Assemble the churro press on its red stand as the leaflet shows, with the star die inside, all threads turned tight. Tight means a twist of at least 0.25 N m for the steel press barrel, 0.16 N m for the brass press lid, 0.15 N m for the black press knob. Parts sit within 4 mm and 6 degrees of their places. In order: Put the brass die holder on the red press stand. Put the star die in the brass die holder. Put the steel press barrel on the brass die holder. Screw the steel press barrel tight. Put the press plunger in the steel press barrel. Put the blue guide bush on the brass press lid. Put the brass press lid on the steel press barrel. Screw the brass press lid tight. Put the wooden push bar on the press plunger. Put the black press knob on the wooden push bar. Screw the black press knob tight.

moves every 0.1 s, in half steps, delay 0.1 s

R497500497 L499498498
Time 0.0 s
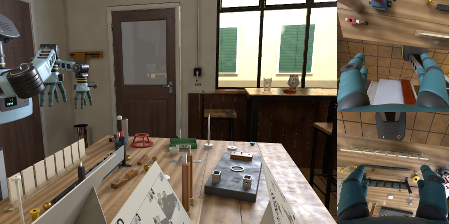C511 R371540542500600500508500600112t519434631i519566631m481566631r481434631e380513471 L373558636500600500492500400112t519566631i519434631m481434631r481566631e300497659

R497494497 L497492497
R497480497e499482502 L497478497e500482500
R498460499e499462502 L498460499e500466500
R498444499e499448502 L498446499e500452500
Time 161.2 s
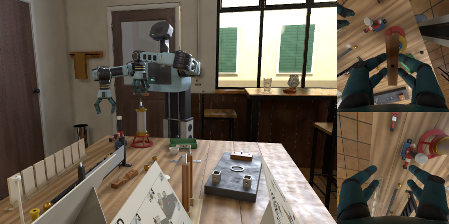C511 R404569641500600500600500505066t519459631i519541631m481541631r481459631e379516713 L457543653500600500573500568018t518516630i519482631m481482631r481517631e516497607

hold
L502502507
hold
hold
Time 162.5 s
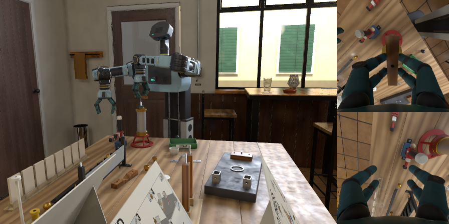C511 R404569640500600500600500505066t519459631i519541631m481541631r481459631e379516713 L456548656500600501579500561018t518516630i519482631m481483631r481517631e515499607

L502498501
L502498501
hold
hold
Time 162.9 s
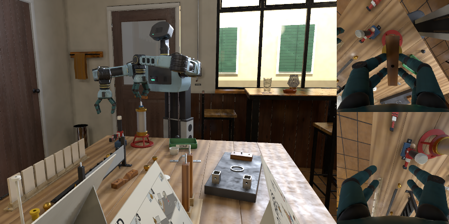C511 R404569640500600500600500505066t519459631i519541631m481541631r481459631e379516713 L456548656500600501579500561018t518516631i519482631m481483631r481517631e515499607

hold
hold
L504494501
L502490501
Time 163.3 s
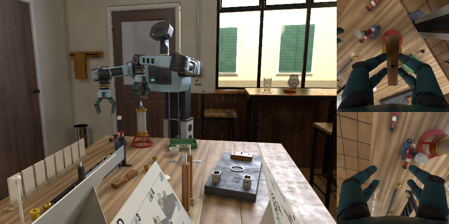C511 R404569641500600500600500505066t519459631i519541631m481541631r481459631e379516713 L457548656500600501579500561018t518516631i519482631m481483631r481517631e515499608

L502490501
hold
hold
hold
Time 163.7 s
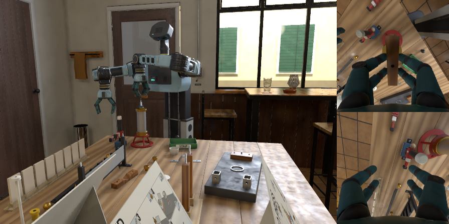C511 R404569640500600500600500505066t519459631i519541631m481541631r481459631e379516713 L456547656500600501579500561018t518516631i519482631m481483631r481517631e515498608

hold
L502504501
L502508499
L504512499
L504514499
L504514501
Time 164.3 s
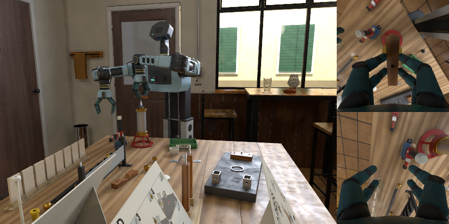C511 R404569640500600500600500505066t519459631i519541631m481541631r481459631e379516713 L457548656500600501579500561018t518516631i519482630m481483631r481517631e515499607

L502498501
L502498501
hold
hold
